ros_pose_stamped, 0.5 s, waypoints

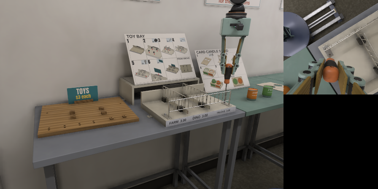R 349 -340 214, 1 0 -100, 77 -64 0, 31. Base. Camera 1182 393 411, -41 -86 -31, -90 43 0
pose: {position: {x: 0.3488, y: -0.3400, z: 0.2140}, orientation: {x: 0.904, y: 0.427, z: 0.003, w: 0.001}}
gripper: {position: 0.0308}
base: {forward: 0.0000, left: 0.0000, turn_left: 0.000}

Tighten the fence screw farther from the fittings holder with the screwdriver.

pose: {position: {x: 0.3463, y: -0.3427, z: 0.2120}, orientation: {x: 0.999, y: 0.033, z: 0.001, w: -0.002}}
gripper: {position: 0.0219}
base: {forward: 0.0006, left: -0.0001, turn_left: 0.000}
